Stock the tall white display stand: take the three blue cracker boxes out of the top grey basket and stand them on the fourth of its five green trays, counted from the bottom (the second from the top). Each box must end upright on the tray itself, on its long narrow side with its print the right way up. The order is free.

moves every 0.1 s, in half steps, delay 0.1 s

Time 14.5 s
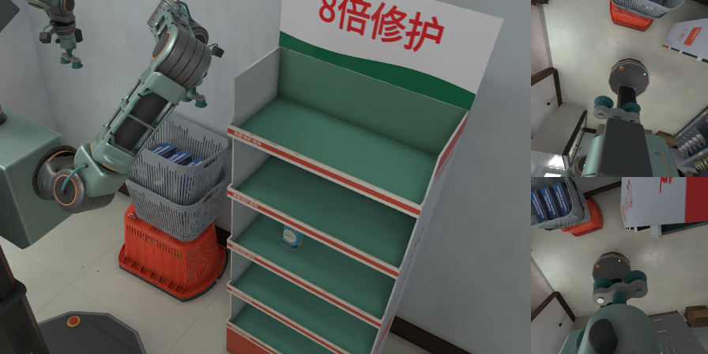C540 R462684551500600500585500447040e466616481 L365688602501600500586499448040e299612578

hold
R498498503503502502500 L503502507500496500500
R495496507509504504500 L508504517501490498500
R494492513518506510500 L513506533501482496500
R489490519525508512500 L521508548502474494500
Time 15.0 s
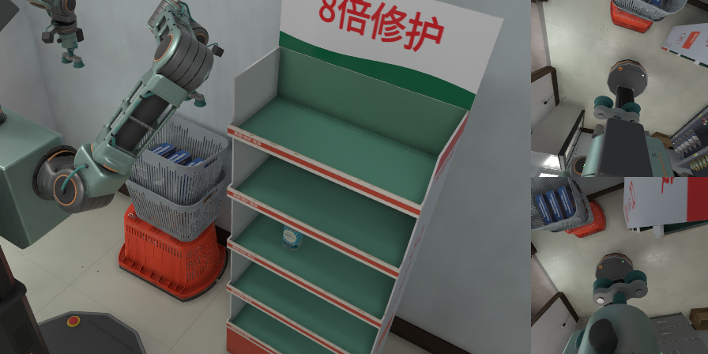C540 R462684552499600505584504446040e467616480 L366689604501600500588499452040e300613578

R486486524530510516500 L524510560503468492500
R485484526532512517500 L528512565504464491500
R486484527535512516500 L527512567502464489500
R485484526536512518500 L527512567504462491500
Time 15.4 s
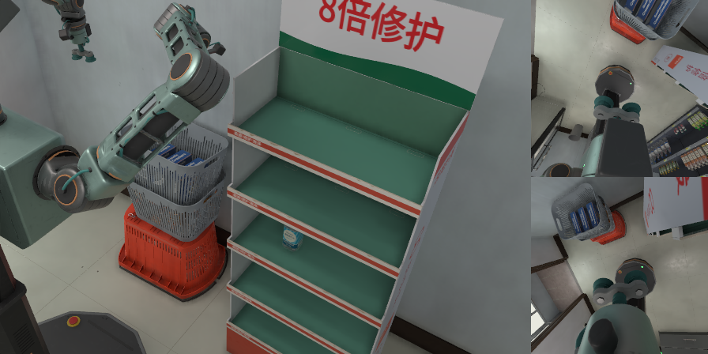C540 R459681557489596526578524443040e475622472 L371691617507600503596494474040e304616583

R485484526536512518500 L527512567504462491500
R485484526534510518500 L527510567504464491500
R485484526534510518500 L527512567504464491500
R485486526534512518500 L527512567504464491500
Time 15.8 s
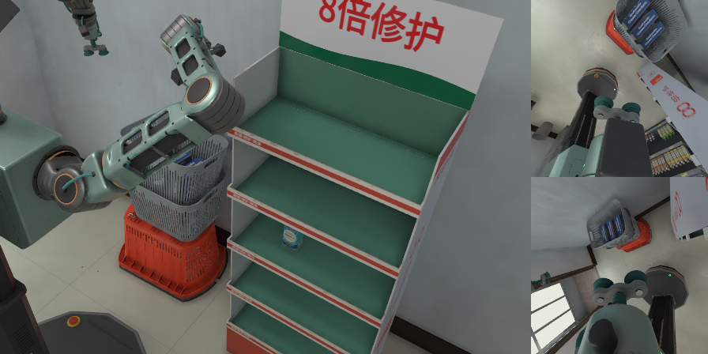C540 R456678562481585550569547446040e483630464 L377693631512599507599488500040e309621588

R485486526536512518500 L527512567503462492500
R485484526536512518500 L527512567504462491500
R485484526535512516500 L529512568504464491500
R485484526535512516500 L527512567502464489500
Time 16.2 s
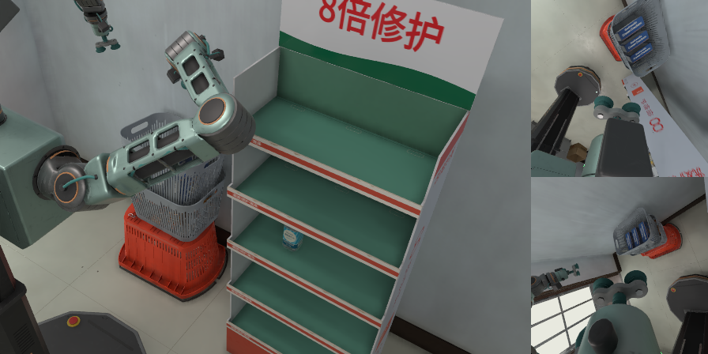C540 R453674568477567571558568455040e489638459 L382695645515598512595482526040e317626593

R483486525534510518500 L526512569502462489500
R485484526534510518500 L527514567504462491500
R485486526536512518500 L529512568504464491500
R485486526536512518500 L529512568504464491500
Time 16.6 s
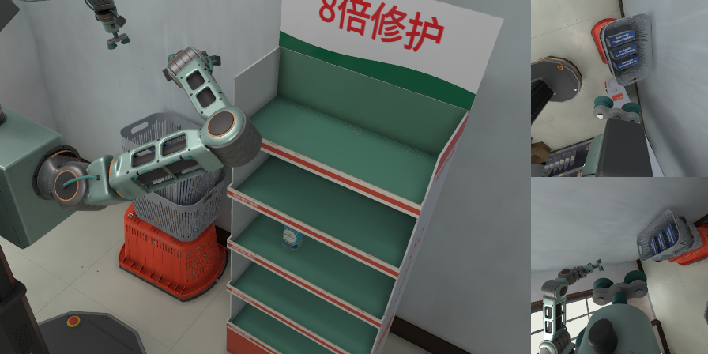C540 R449671573477545586546583469040e492644458 L388698659517597518583476550040e326634597

R485486526535512516500 L529512568503462492500
R485484526535510516500e515536520 L526514569503462492500
R485486526535510516500 L527516567503464492500
R488486525532510517500 L524516565503464492500
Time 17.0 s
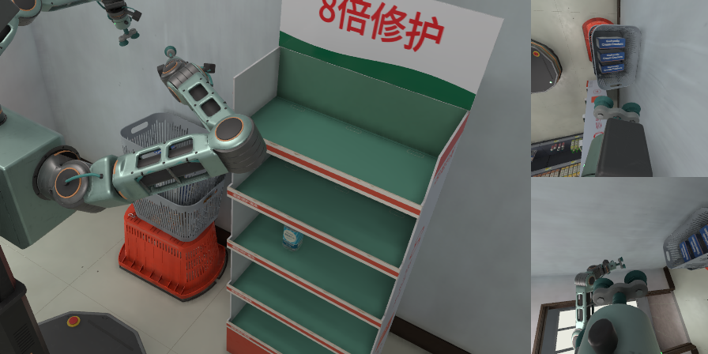C540 R446668579480520596533594488040e495650460 L393700673517596524566471569040e340644599

R488488521527508514500 L522512553505470493500
R491492513520506509500 L515506539503480495500
R493494507514504505500 L510502521502490497500
hold
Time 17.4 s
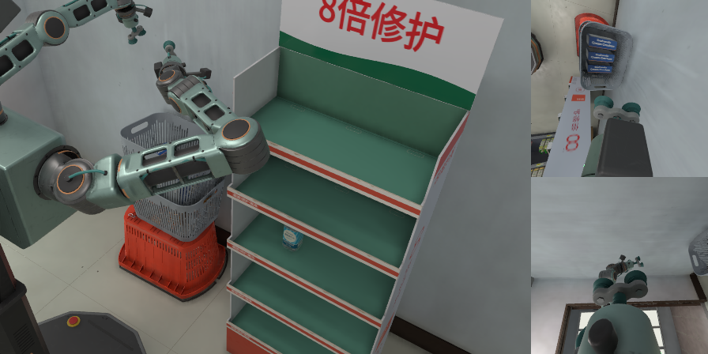C540 R444666583485502599524597502040e497656466 L397702683516595528551468580040e354660598

L502498501
hold
hold
R500502500 L500502500
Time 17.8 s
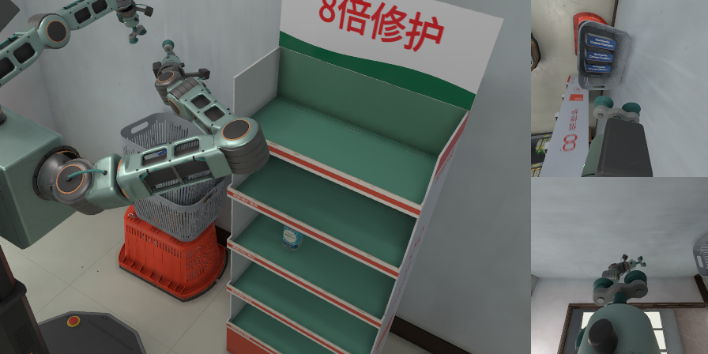C540 R444666583485500599524597504040e498657467 L397702683517594529551467580040e355662599

R500508500e500508500 L498506499e503510499
R498514499e500516500 L498514499e503518499
R500522500e500524500 L500522500e501524498
R500528500e500530500 L502528501e500528500
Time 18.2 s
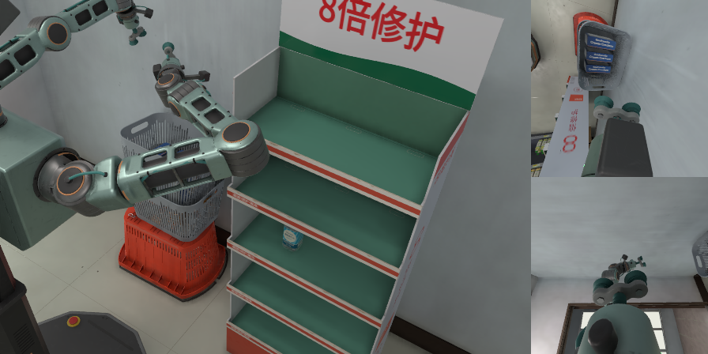C540 R444668583485500599524597504040e498658467 L397704683517594529551467580040e355664599

R500536500e500536500 L500534500e500536500
R500542500e500542500 L500542500e500540500
R500548500e502546501 L500548500e500544500
R500550500e501548503 L500552500e500544500
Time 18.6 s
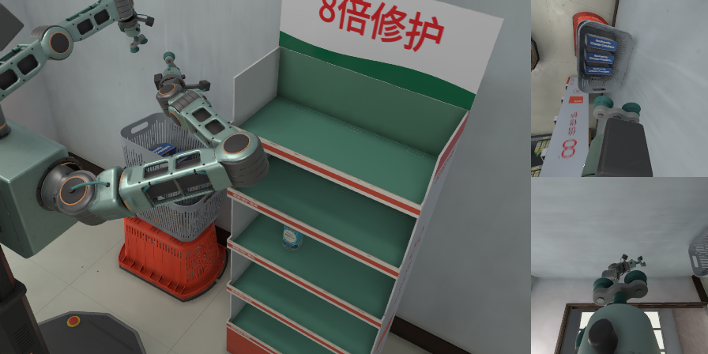C540 R444676583485500599524597504040e498666467 L397712683517594529551467580040e355671599

R500548500e501546503 L500548500e500544500
R500546500e502544501 L498546499e500542500
R498540499e500538500 L498538499e500538500
R498538499e500538500 L498538499e500538500
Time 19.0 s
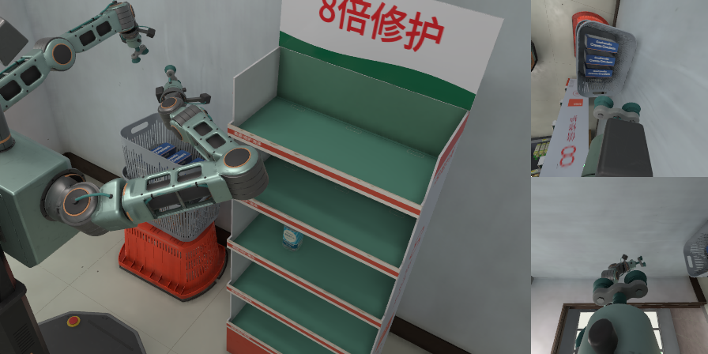C540 R444686583485500599524597504040e498675467 L397722683517594529550467580040e355680599

R498536499e500538500 L500538500e500538500
R500536500e500538500 L500538500e500538500
R500538500e500538500 L500538500e500538500
R500538500e500538500 L500538500e500538500
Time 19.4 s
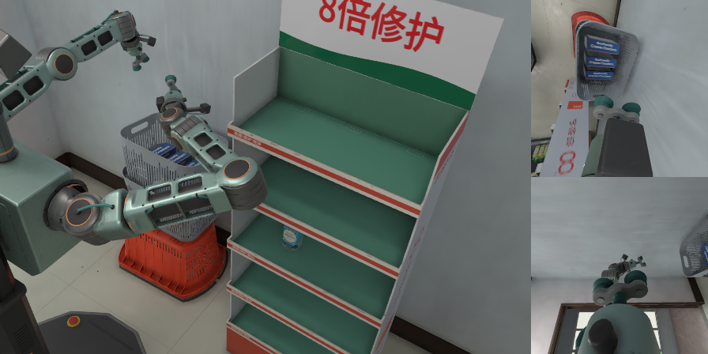C540 R444694583485500599524597504040e498683467 L397730683517594529551467580040e355688599

R500534500e500536500 L500534500e500536500
R500536500e500536500 L498536499e500536500
R500534500e498536499 L500534500e500536500
R500540500e500540500 L500540500e500540500
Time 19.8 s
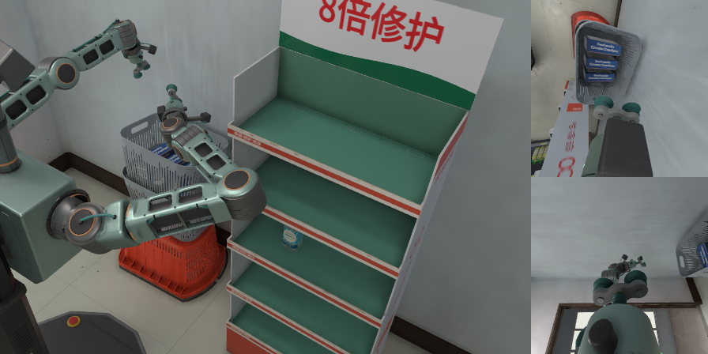C540 R444702583485500599524597504040e498691467 L397738683517594529550467580040e355696599

R500538500e500538500 L500538500e501540498
R500540500e500538500 L500538500e500538500
R498536499e500536500 L500536500e500538500
R498536499e500538500 L498538499e500538500
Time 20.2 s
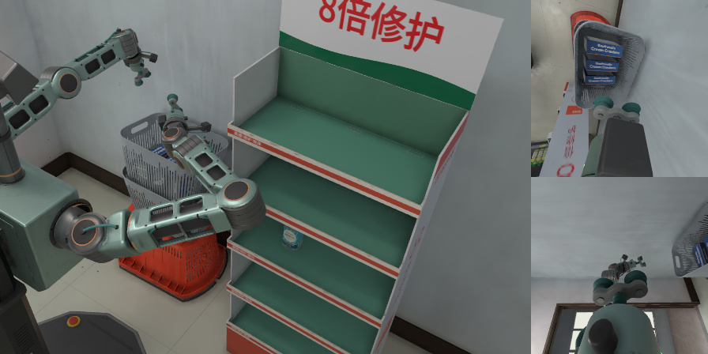C540 R444710583485500599524597504040e498699467 L397746683517594529551467580040e355704599

R500538500e500540500 L500540500e500538500
R500538500e500538500 L500538500e500538500
R500538500e500538500 L500536500e500538500
R498538499e500538500 L498538499e500538500
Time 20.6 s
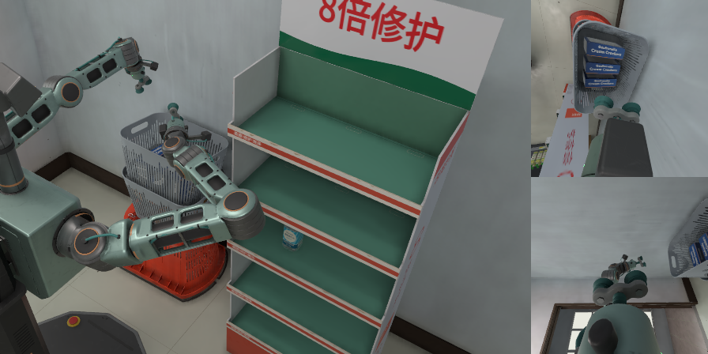C540 R444717583485500599524597504040e498707467 L397754683517594529551467580040e355712599

R500536500e500538500 L498536499e500538500
R500536500e500538500 L500536500e500538500
R500538500e500538500 L500538500e500538500
R500540500e500538500 L500540500e500538500
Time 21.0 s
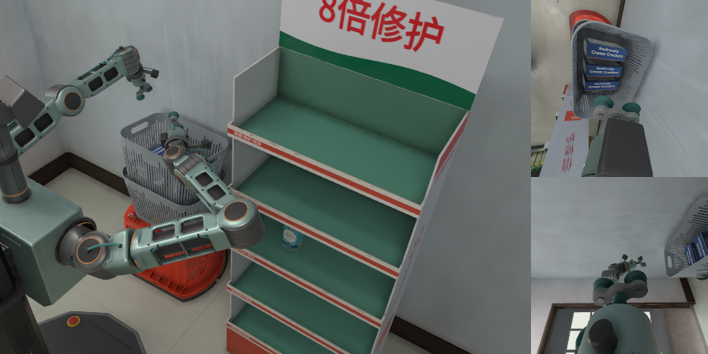C540 R444725583485500599524597504040e498715467 L397762683517594529551467580040e355720599

R500538500e500538500 L500538500e500538500
R500538500e500538500 L500538500e500538500
R500536500e500538500 L500536500e500538500
R498536499e500536500 L500536500e500538500
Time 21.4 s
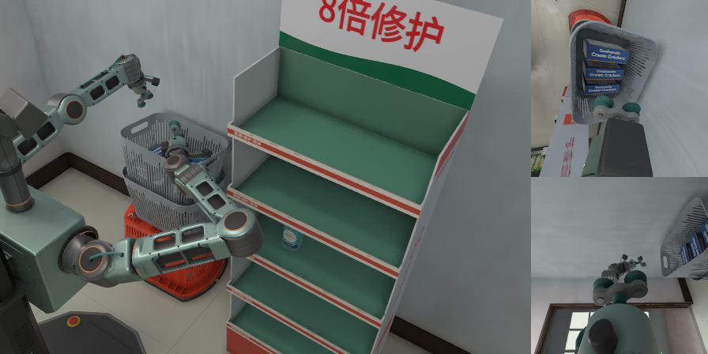C540 R444733583485500599524597504040e498723467 L397770683517594529551467580040e355728599

R498538499e500538500 L500538500e500538500
R500536500e500538500 L500536500e500538500
R500536500e500538500 L500536500e500538500
R500536500e500538500 L500536500e500538500
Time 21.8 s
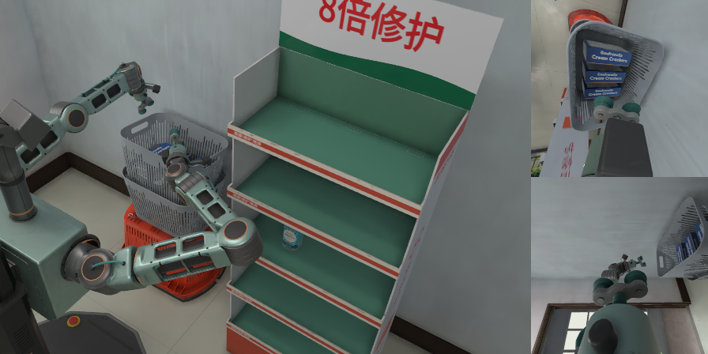C540 R444741583485500599524597504040e498730467 L397777683517594529551467580040e355736599

R500538500e500538500 L498538499e500538500
R500538500e500538500 L498538499e500538500
R500540500e500538500 L500538500e500538500
R498538499e500538500 L500538500e500538500
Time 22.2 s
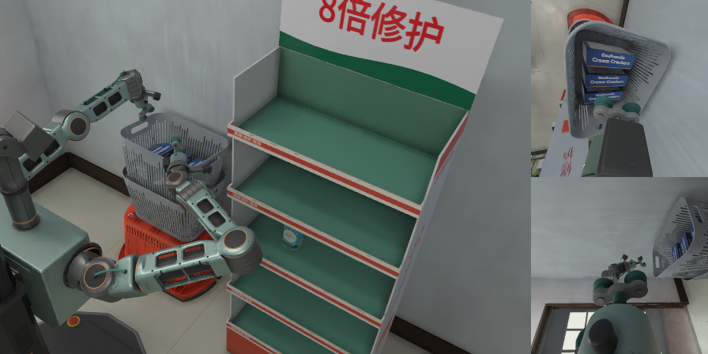C540 R444749583485500599524597504040e498738467 L397785683517594529550467580040e355744599

R500536500e500538500 L500538500e500538500
R500534500e498536499 L500534500e500536500
R500530500e497532498 L500528500e501536498
R498522499e497526498 L500520500e501530498
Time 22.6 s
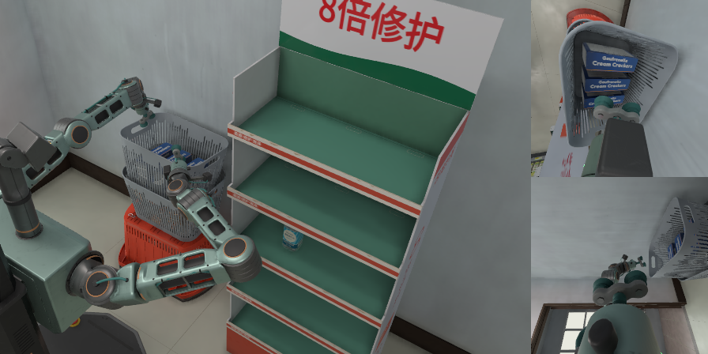C540 R444757583485500599524597504040e498746467 L397793683517594529551467580040e355751599

R498514499e498518499 L500514500e501518498
Le500508500
R500502500
hold
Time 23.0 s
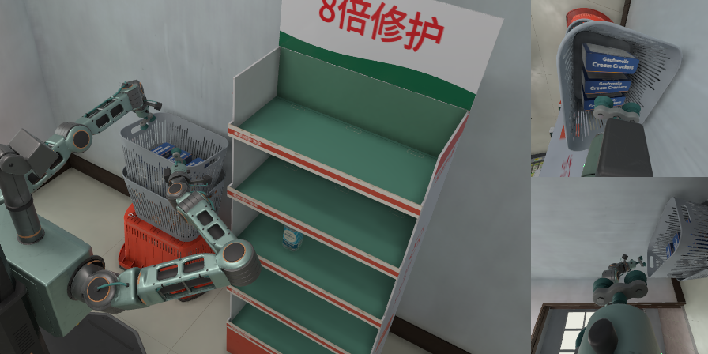C540 R444759583485500599524597504040e498750467 L397795683517594529551467580040e355756599

hold
L500518500
L501536503
L500562507
L500582510500498500500
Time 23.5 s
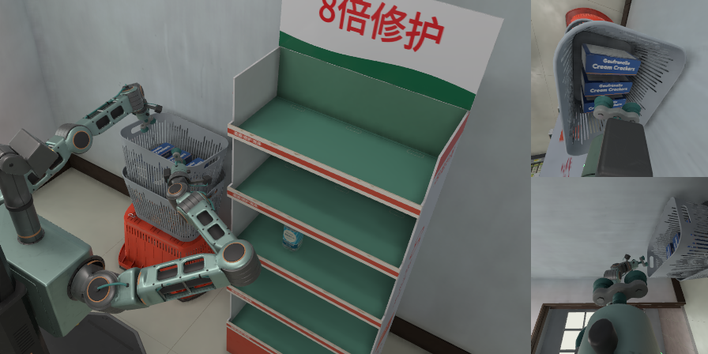C540 R444759583485500599524597504040e498750467 L397800684517594529551467580040e355757599

L499594512
L499600512499500502500
L499598512499500502500
L499592512500500500460
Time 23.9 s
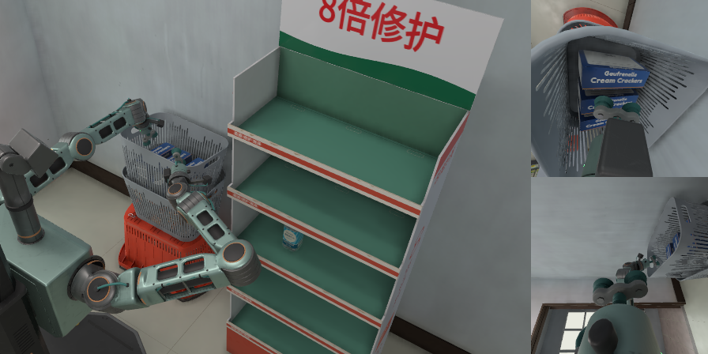C540 R444759583485500599524597504040e498750467 L397819686516595528550468580040e355767601

L498574506498498499500
L496554499497498501500
L492536490494500505500
L488526482490500508500
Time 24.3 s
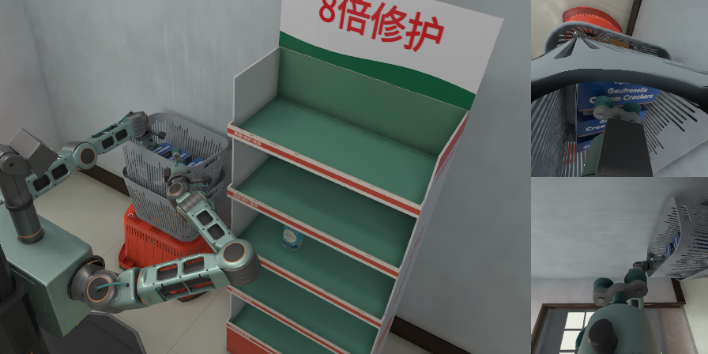C540 R444759583485500599524597504040e498750467 L397834687515595526550470581000e355777602

L487516477487500508500
L484510474484500509500
L486508478485500507500
L490508483488500507500
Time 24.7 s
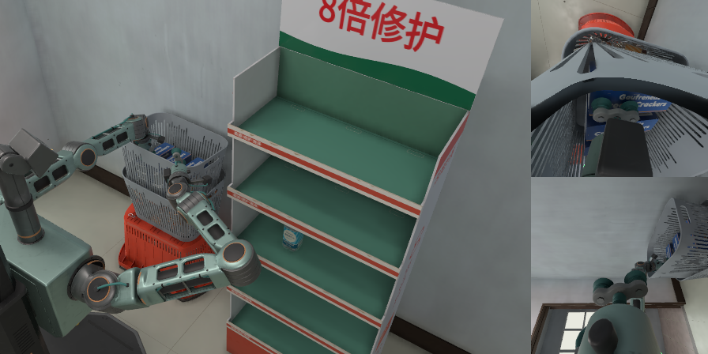C540 R444759583485500599524597504040e498750467 L394837682509598517551481584000e355778602

L494506491
hold
hold
hold
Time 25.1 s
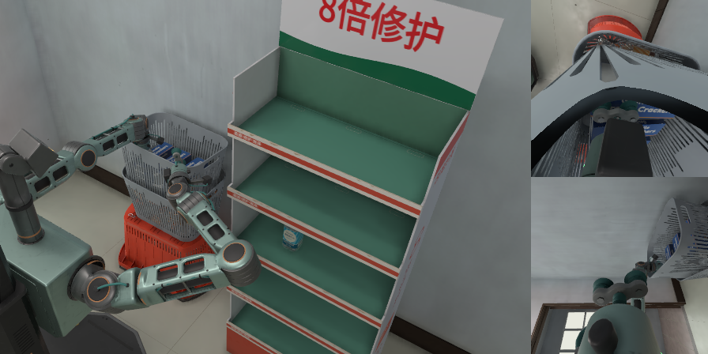C540 R444759583485500599524597504040e498750467 L393838680506599512552486584000e355778602

R507510493500498500500 L502482504
R515522481500496500500 L502460504
R526536469500492500500 L504432505
R530542463500490500500 L503416502504500498500e502456497
R529540469500490500500 L502406504
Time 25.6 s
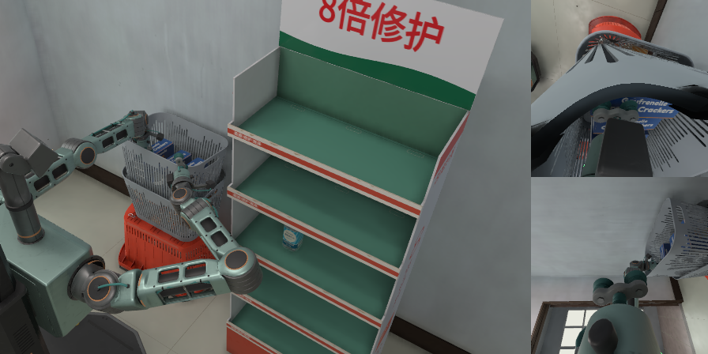C540 R447763579482500598524597504040e499755462 L393831680506599512552486584000e355774602

R520528477502492501500 L502406504504500498500
R510514490 L501406503504500498500
R502506497500498500500 L498406499
L495402494504500498500
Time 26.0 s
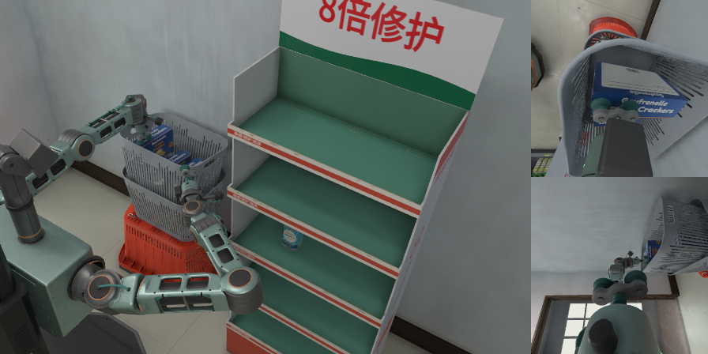C540 R451769574477500597523597506040e500762454 L393812680507599514552485584000e355764601

L489398488
L487394479
L484392474e492432480
L483392472e491434477
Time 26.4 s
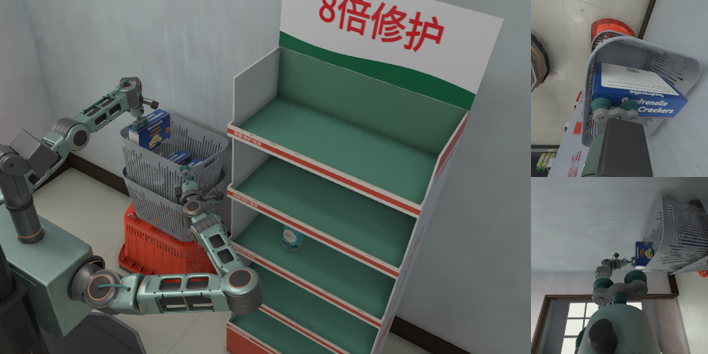C540 R451770574476500597523597506040e501762454 L391791677507599514552484584000e353750598

L485396468501502498500
L495406451502508497500
L507420432505512496500
L523446414507520493500
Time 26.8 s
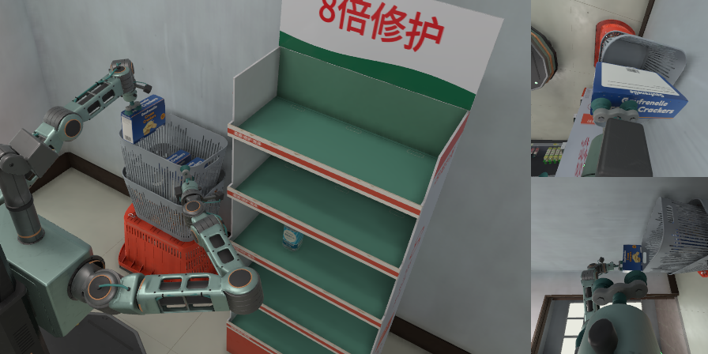C540 R451770575476500597523597506040e501762454 L388768668509598515554483582000e350731589

L535470403506524492500
L541486397506528492500
L544492397507528490500
L545492395507530490500
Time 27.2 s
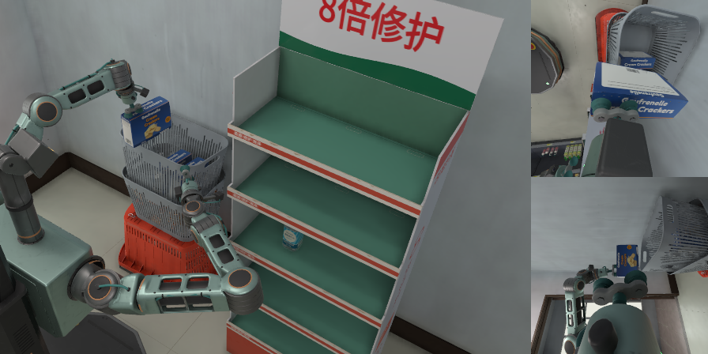C540 R451770574476500597523597506040e501762454 L394764651515598516565478573000e341718584

L542490396505528489500
L542494396505528489500
L543496398505528489500
L543496398505528489500
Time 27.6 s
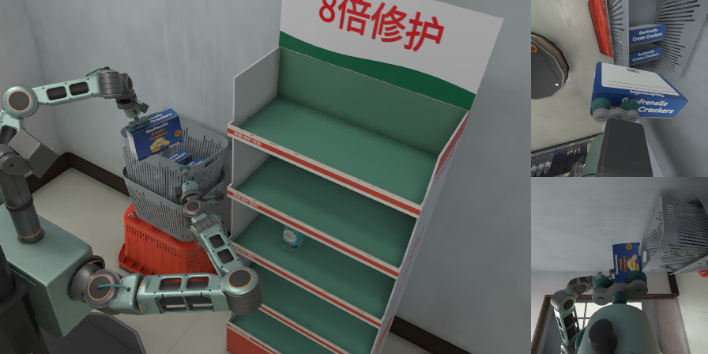C540 R451770574476500597523597506040e501762454 L403763629524596517577471558000e328711581

L543498398505528489500
L543498398505528489500
L543498398505528489500
L542498403505526489500
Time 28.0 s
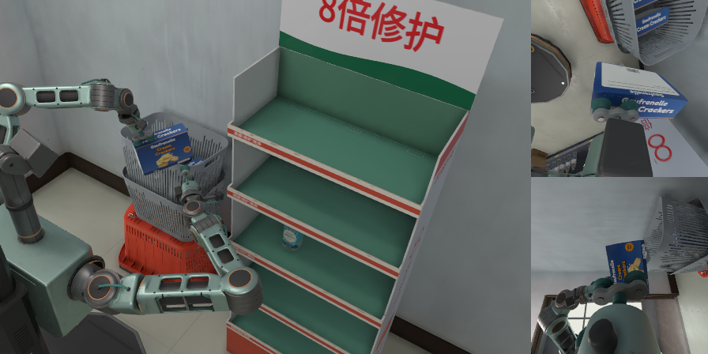C540 R451770574476500597523597506040e501762454 L412762608532593515585464540000e324708579

L537498411504524491500
L530498431501518491500
L520498453500512493500
L510500478501506496500
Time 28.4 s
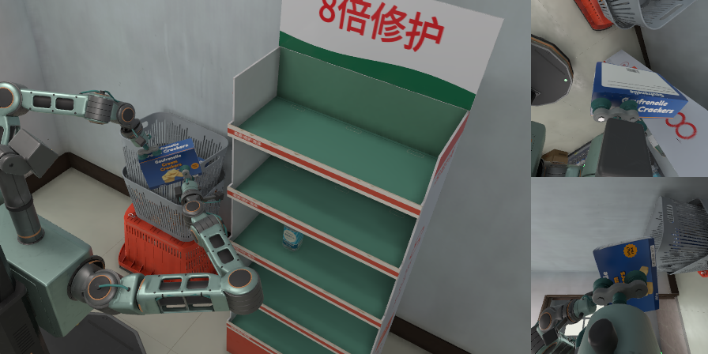C540 R451770574476500597523597506040e501762454 L420762589539591512588459524000e325707577

hold
L500498500501500496500
hold
hold
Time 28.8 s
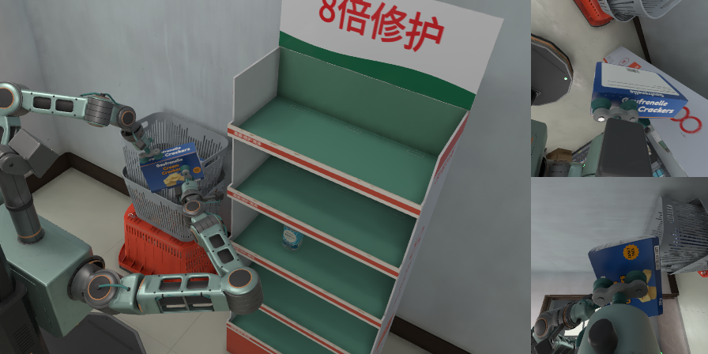C540 R451770574477500597523597506040e501762454 L421762587540591511588458522000e326706577

R497500515499500502460
R495502528
R491504538499500504500
R490504539
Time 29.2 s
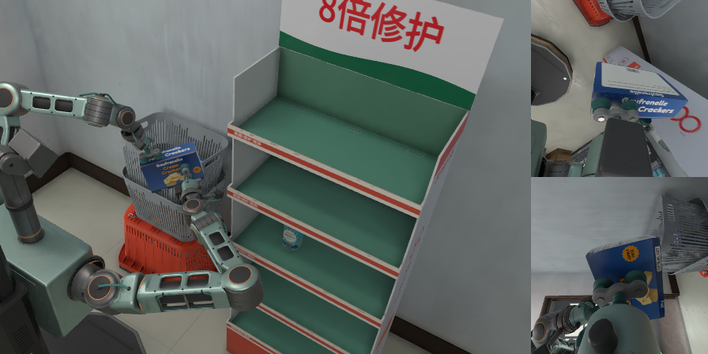C540 R451770577477500597523597505040e501761458 L421762586541591511588458522000e326707577

R492502533501500503500 L500498500501502496500
R494500523
R497500512
hold
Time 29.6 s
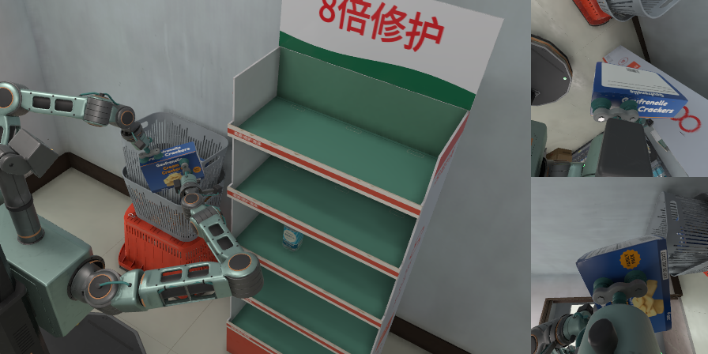C540 R449770584476500597521598505000e500759465 L421762587541590511588457522000e325707577

hold
hold
L501500498500502500530
hold
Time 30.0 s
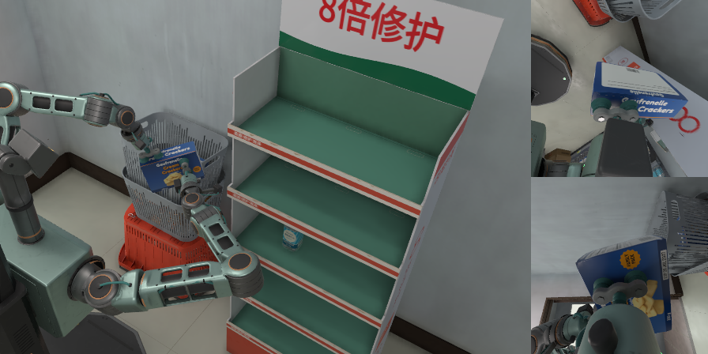C540 R449770584476499597521598506000e500759466 L421762587541590511588457522000e325707577

hold
hold
R497496501500500500500
hold
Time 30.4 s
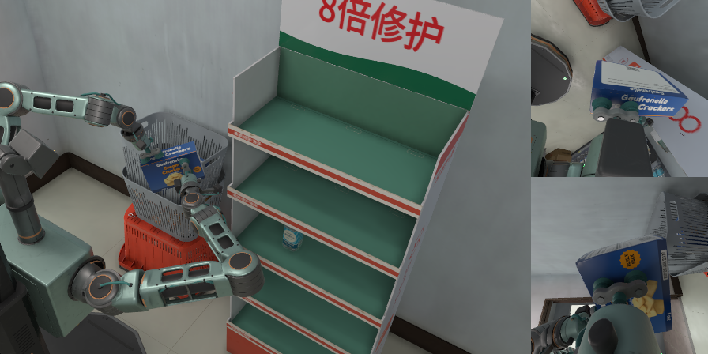C540 R449771585476500597521598505000e500759466 L422762586541591511588458522040e326707577

L494498501
L488484499
R498500499 L482470502
R504500483 L479472527500492500500
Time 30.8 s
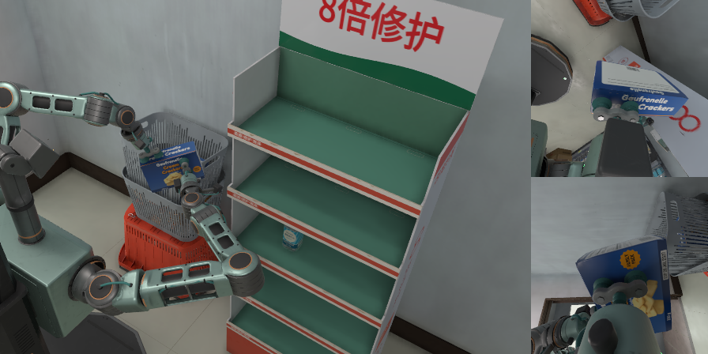C540 R449770584476500597521598505000e500759466 L421761586541591511588458521040e324706577

R510502464501498503500 L478488557499484502500
R518504438498496506500 L487514583498478503500
R528506417497496508500 L496538594498474503500
R532506403497496508500 L500550599498472503500
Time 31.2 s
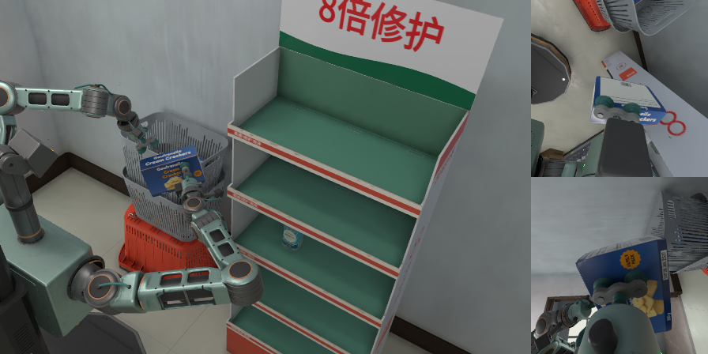C540 R451771577475500597519598505000e501761457 L417758597539591513586458530040e323706577

R533504399497496508500 L498552603501472503500
R531504398497496508500 L497554604501474503500
R530502399498496506500 L495554606499474502500
R532500401498498506500 L493556606499472502500
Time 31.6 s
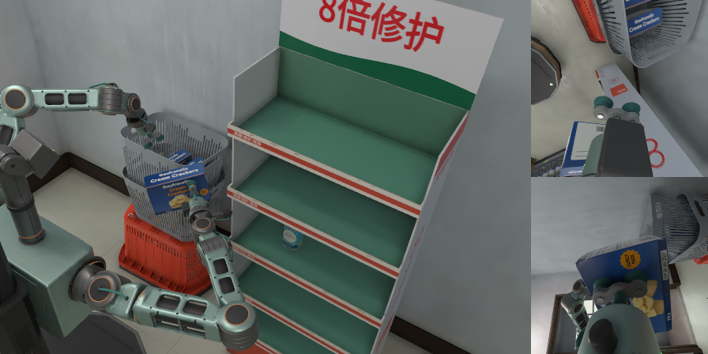C540 R459772556472500596513599503000e497771432 L417768617534592520580461546040e329712583

R532498403497498508500 L492556608499472502500
R534498404497500508500e422580394 L492556608499472502500
R537496407498502506500e415574401 L492556608499472502500
R539494408498502506500 L493558606499472502500
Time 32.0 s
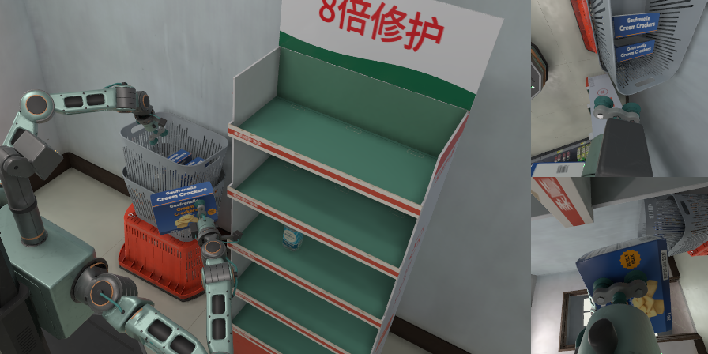C540 R467772535471500596508600503000e485787409 L417779638527593524570463561040e336721589

R543490408498504506500 L493560606498474503500
R551484411498506506500 L493558602498474503500
R556480415498510506500 L495554593501476503500
R562474419498512506500 L499540572502480501500
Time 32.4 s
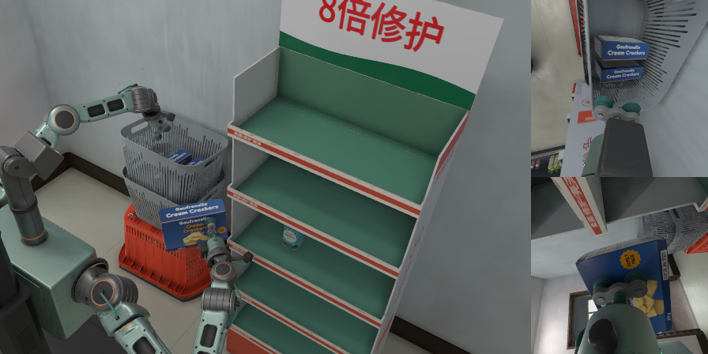C540 R477771515474500597504600501000e470798395 L416790660520594526558467574040e351737593

R570468426498516506500 L502528547502486501500
R578456439499522504500 L501514523
R583446453499528502500
R587440465500530500500
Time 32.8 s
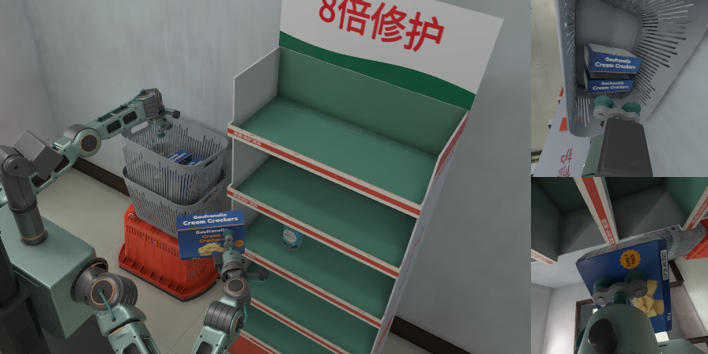C540 R491764500485500599501600500000e462801390 L416795671516595528551467580040e362754593

R587438475502532501500
R591438480502534501500
R593436481501536503500
R596436481501536503500
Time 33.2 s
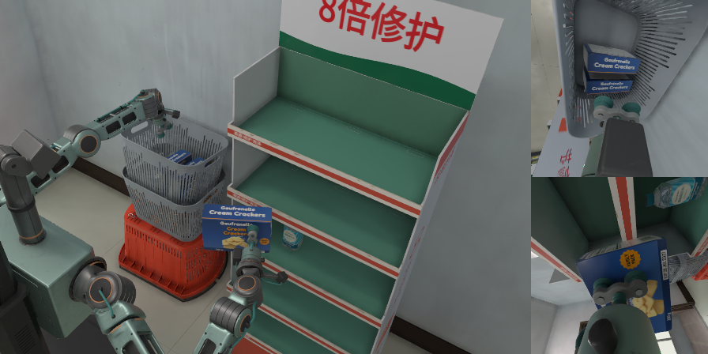C540 R508752494507500600501600500000e466795391 L416795671517594529550467580040e363754592

R597438482502536501500
R593442484502536501500
R579440491500534500500
R558450496500528500500
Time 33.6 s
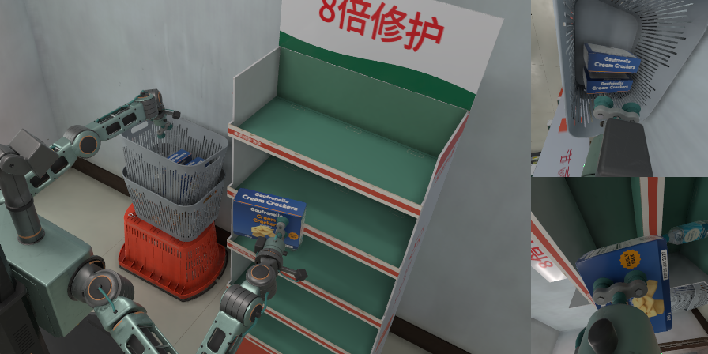C540 R527739490531500595500600500000e473787396 L416795670516594529551467580040e364754591

R540464498500520500500
R522482500
hold
R501496503
